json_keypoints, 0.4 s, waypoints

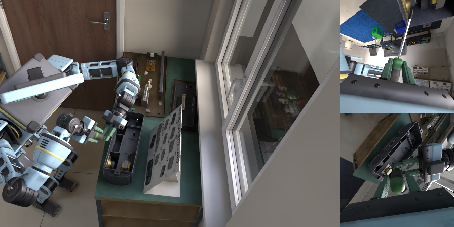R 456 -40 305, 30 50 -81, 11 83 55, 43. L 472 -8 266, -12 -83 -54, 95 -25 17, 25. Base. Camera 943 -758 1461, -15 65 -75, 92 36 13
{"right": {"points": [419.6, -100.0, 402.7, 451.9, -66.0, 287.8, 459.1, -13.7, 322.7]}, "left": {"points": [487.1, 91.7, 330.6, 493.9, -14.0, 269.8, 450.7, -2.6, 262.2]}, "base": [0.0, 0.0, 0.000]}

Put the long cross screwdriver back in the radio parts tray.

{"right": {"points": [402.1, -135.5, 443.7, 433.7, -102.8, 327.8, 441.4, -48.1, 364.2]}, "left": {"points": [483.9, 104.4, 328.8, 478.2, 2.6, 264.6, 458.4, 8.8, 260.0]}, "base": [-0.1, 0.2, 0.000]}
